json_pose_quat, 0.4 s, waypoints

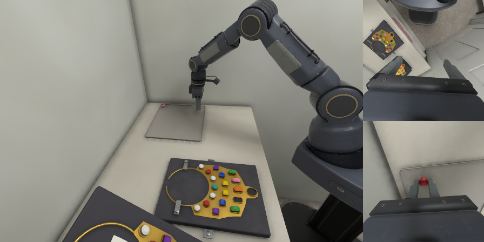R 150 -704 45, 0 0 -100, 78 63 0, 24. L 376 30 466, 0 0 -100, 0 100 0, 110. Base. Camera 722 -117 518, -50 -65 -57, -77 64 -5
{"right": {"position": [0.150, -0.704, 0.045], "rotation": [0.001, -0.430, -0.903, -0.001], "gripper": 0.024}, "left": {"position": [0.376, 0.030, 0.466], "rotation": [0.001, 0.000, -1.000, -0.001], "gripper": 0.110}, "base": [0.000, 0.000, 0.000]}

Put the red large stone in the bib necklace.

{"right": {"position": [0.218, -0.564, 0.077], "rotation": [0.001, -0.426, -0.905, -0.003], "gripper": 0.000}, "left": {"position": [0.376, 0.031, 0.466], "rotation": [0.000, 0.000, -1.000, 0.000]}}
